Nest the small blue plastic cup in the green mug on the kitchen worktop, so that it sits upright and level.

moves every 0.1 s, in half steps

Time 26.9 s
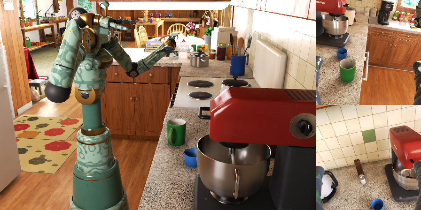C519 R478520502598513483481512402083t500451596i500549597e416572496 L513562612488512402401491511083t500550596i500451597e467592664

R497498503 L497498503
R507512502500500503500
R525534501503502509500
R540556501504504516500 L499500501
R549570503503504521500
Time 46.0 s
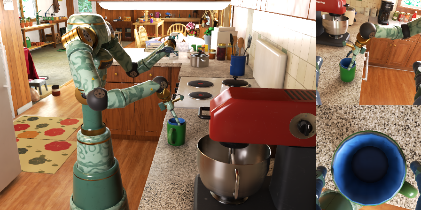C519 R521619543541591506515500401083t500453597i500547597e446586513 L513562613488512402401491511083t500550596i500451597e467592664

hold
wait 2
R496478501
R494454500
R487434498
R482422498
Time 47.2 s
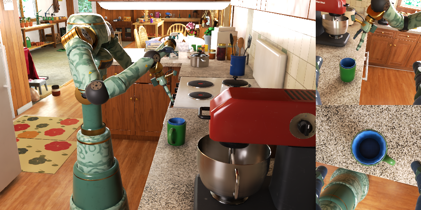C519 R513592542541591506515500401082t500454597i500547597e447577506 L513562613488512402401491511083t500550596i500451597e467592664

hold
R497498500
hold
hold
hold
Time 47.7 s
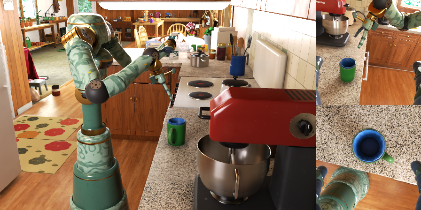C519 R512591542541591506515500401082t500454597i500547597e447577505 L513562613488512402401491511083t500550596i500451597e467592664

hold
hold
hold
hold
hold
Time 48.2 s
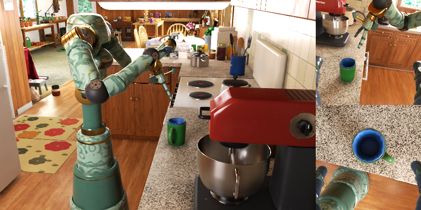C519 R512591542541591506515500401082t500454597i500547597e447577505 L513562613488512402401491511083t500550596i500451597e467592664

done
